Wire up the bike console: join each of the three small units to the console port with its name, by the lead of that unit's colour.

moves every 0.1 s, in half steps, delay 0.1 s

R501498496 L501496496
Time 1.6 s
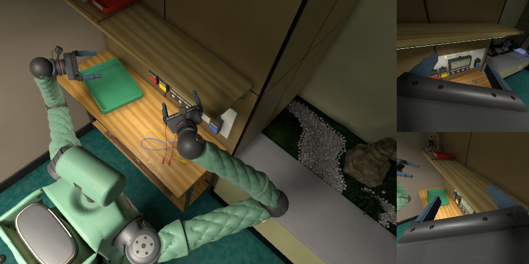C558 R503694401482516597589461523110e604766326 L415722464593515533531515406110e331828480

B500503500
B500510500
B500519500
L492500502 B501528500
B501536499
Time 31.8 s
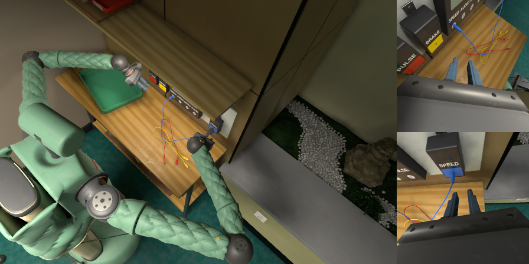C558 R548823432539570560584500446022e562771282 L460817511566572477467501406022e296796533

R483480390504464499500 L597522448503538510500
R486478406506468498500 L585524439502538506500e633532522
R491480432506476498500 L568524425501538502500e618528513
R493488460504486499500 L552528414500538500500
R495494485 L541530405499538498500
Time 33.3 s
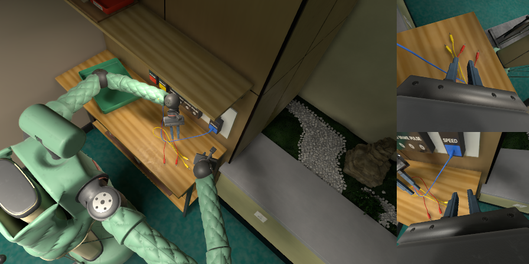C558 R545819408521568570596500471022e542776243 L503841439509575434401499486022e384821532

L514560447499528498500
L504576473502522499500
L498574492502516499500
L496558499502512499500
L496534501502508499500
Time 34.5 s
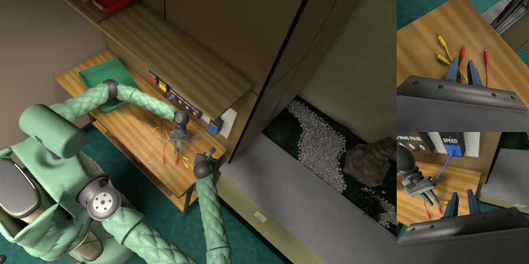C558 R545819408521568570596500471022e542776243 L506863429493576435401500510022e398832522

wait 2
R496496499
hold
L497498497
L496502489497504499500
L497508478496508499500
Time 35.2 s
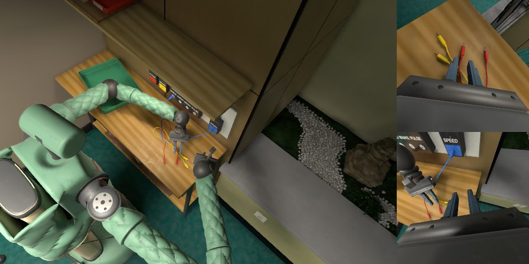C558 R545819408521568570596500471022e542776243 L506863430493576435401500510022e397832522

L497518465496512501500
L497526457496516501500
L496528461496512499500
L495524477497506499500
L493518485
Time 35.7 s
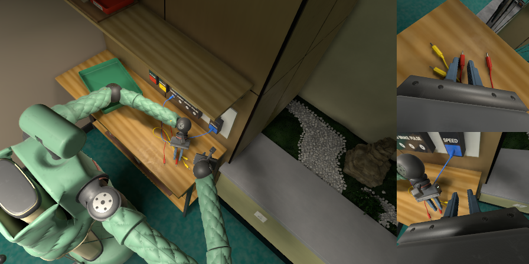C558 R545819408521568570596500471022e542776244 L506869421486573433402500521022e402837517

L495510491
L496504495
hold
hold
L497498499500500500478
hold
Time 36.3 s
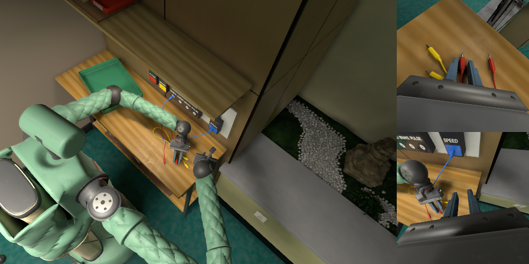C558 R545819408521568570596500471022e542776244 L505872419485573433402500522022e402839516

hold
hold
hold
hold
hold
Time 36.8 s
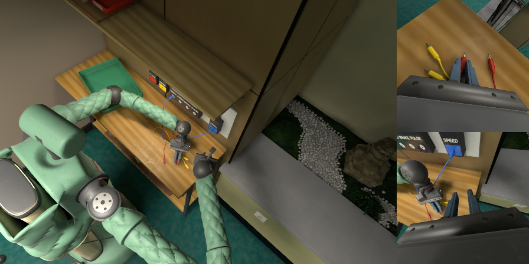C558 R545819408521568570596500471022e542776244 L505872419485573433402500522011e402839516

hold
L497482499500498500500
L497462499500494500500
L496432501500488500500
L495412504500484500500
L496414508500478500500
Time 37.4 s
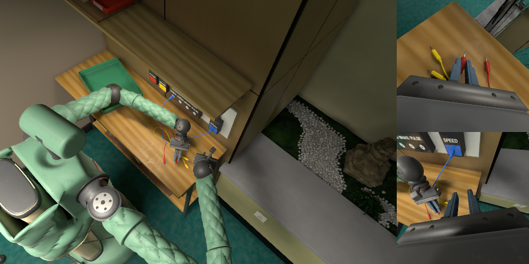C558 R545819408521568570596500471022e542776244 L505865419488573433401500517011e402836518

L499430511501472502500
L503456516501466502500
L507470521503462503500
L507480521503460503500e476482518
L507480521503460501500e476482518
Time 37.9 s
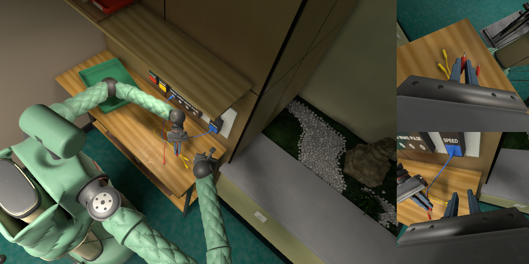C558 R545819408521568570596500471022e542776244 L506849422505574433401498490011e396829524

L505480523503462501500
L507480523503462503500
L507480523503462503500
L505480523501462502500
L504480526501460502500
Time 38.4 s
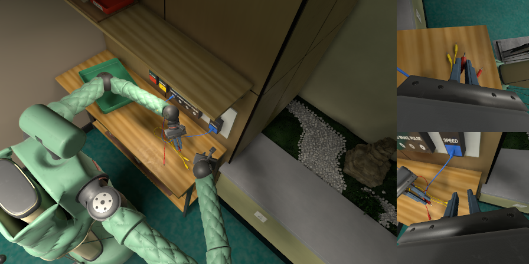C558 R545819408521568570596500471022e542776243 L508845428526576441411496455011e390824529

L504480526503460503500
L506480525503460503500
L505480523503460503500
L504480526503460503500
L504480526503462503500
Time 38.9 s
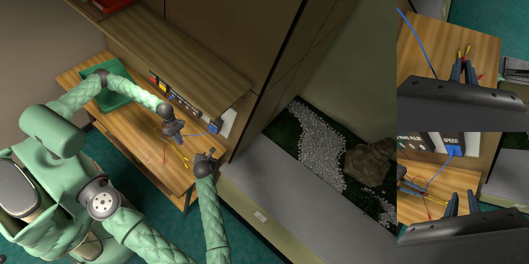C558 R545819408521568570596500471022e542776243 L511839436545578457436495424011e385819532

L504480526503460503500
L505480528503460503500
L503482528503460503500
L503486530503462503500
L506488532503462503500
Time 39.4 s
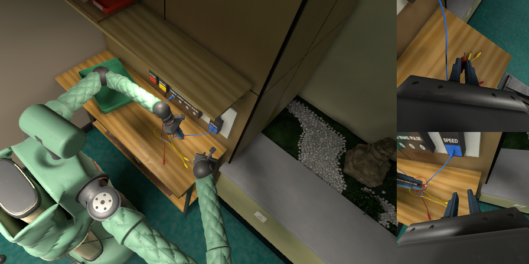C558 R545819408521568570596500471022e542776243 L512836442554581475464495407011e386817533

L506490532503462503500
L504490532503460503500e520492496
L503490530503460503500e523490495
L503490530503460503500
L503490530503462503500
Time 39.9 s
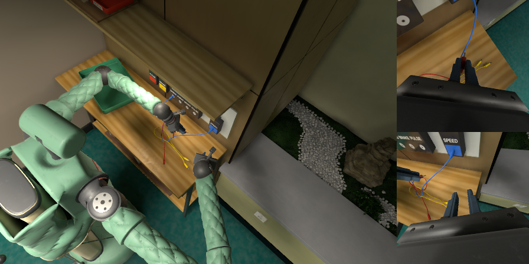C558 R545819408521568570596500471022e542776243 L514833451556583497500497400011e390814532

L502490531504462501500
L502490533504462499500
L504490532505462496500
L504488532506462494500
L503488530508462491500
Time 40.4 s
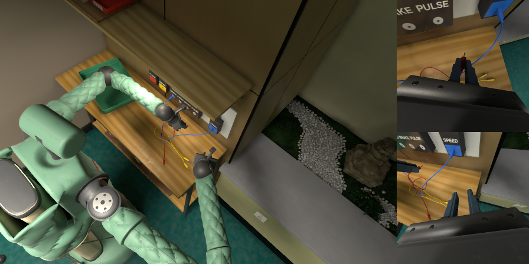C558 R545819408521568570596500471022e542776243 L516832460553582520535500406011e395814530

L502488531507462489500
L502488531507464489500
L504488532507464489500e521476500
L509494533507470489500e522452503
L513498534506478492500e515446508
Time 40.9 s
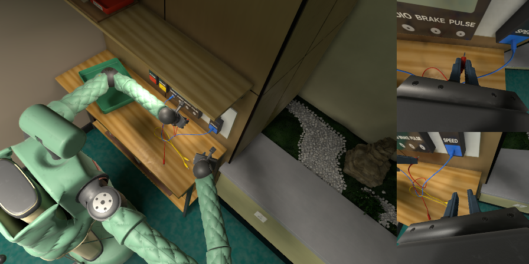C558 R545819408521568570596500471022e542776243 L518829469549575544567500426011e401809529

L513504527503488497500e512458505
L511506520500494500500e508470504
L506504511
hold
hold
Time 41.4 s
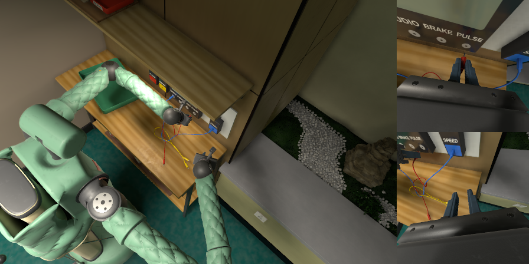C558 R545819408521568570596500471022e542776243 L521831475547573550573500432011e402802530

hold
L497496499
hold
L497496499
L497496499
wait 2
L501496504
L505498509
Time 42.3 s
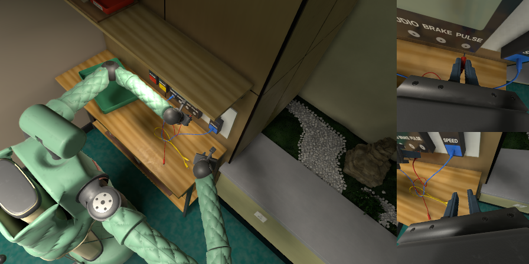C558 R545819408521568570596500471022e542776243 L522831475547573550573500431011e402802530

L511498513499498498500
L513498515
L513498515
L511496513
L506496511
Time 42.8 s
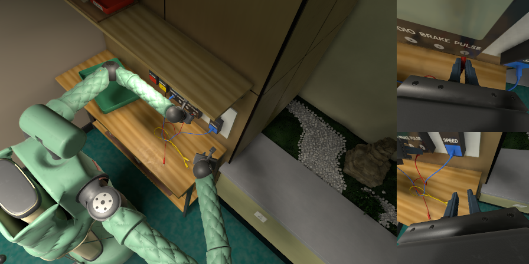C558 R545819408521568570596500471022e542776243 L525831478547573550574500432011e402802530

hold
hold
hold
L504498507502500499500
L511498513504500499500
L514498518503500497500
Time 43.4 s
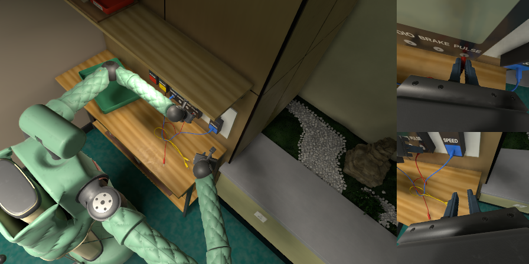C558 R545819408521568570596500471022e542776244 L526831479546573550573500432011e403802530

L520498523
hold
L517498522
L511498515
L504496507501498497500
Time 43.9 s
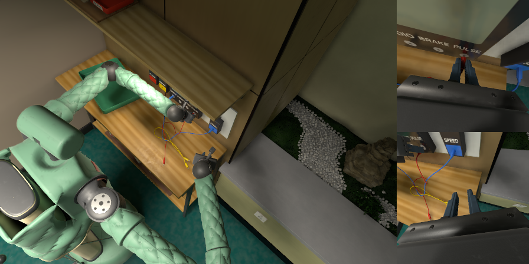C558 R545819407521568570596500471022e542776244 L526831479546573550573500432011e403802530

L502496506
hold
hold
L508496512
L514498518503498495500
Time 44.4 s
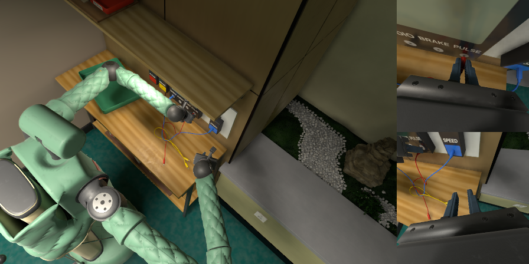C558 R545819408521568570596500471022e542776244 L526831479546573550573500432011e403802530

L523498526504498494500
L527498533e508494498
L530498534506500492500
L501500502500500500500
L501502504
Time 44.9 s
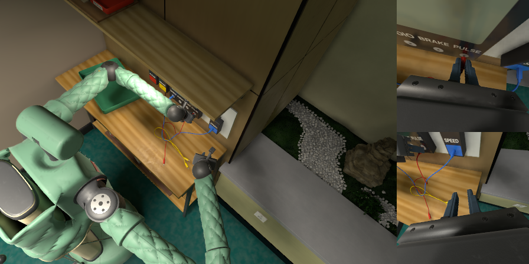C558 R544819407521568570596500471022e542776244 L526831479546573550573501432011e403801530

hold
hold
hold
L504500505501500497500
L507500510503500495500
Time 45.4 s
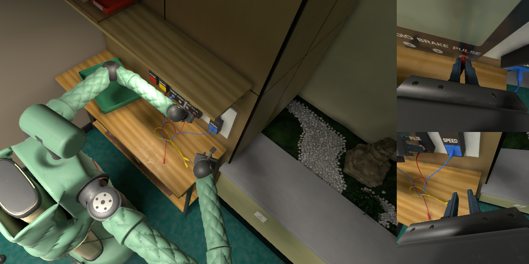C558 R545819408521568570596500471022e542776244 L527831479546573551574501432011e403802530

L511502515504500494500
L511502515504500494500
L511500513
L507500510501500497500
L501500504500500500500
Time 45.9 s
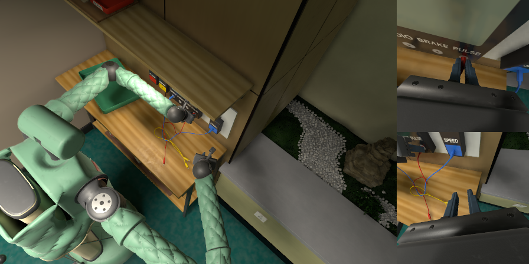C558 R545819407521568570596500471022e542776244 L527831480548571552574500432011e403802530

L497500499
L495500497
hold
hold
L496500499498500501511
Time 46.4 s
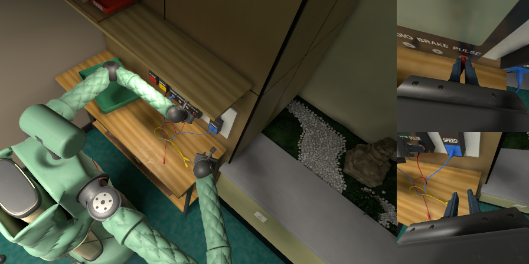C558 R545819408521568570596500471022e542776244 L527831480548570552574500432011e403802530

hold
hold
hold
hold
hold
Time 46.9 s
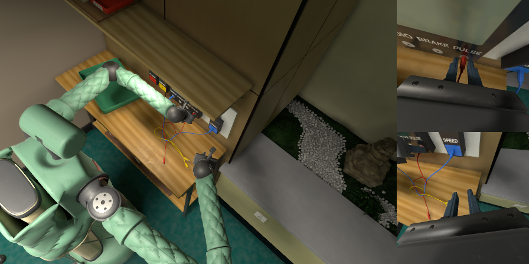C558 R545819408521568570596500471022e542776243 L527832480548571552574500432022e402802530

L494490496
L491482490
L486472483500504500500
L481466473500508500500
L480470462500516500500
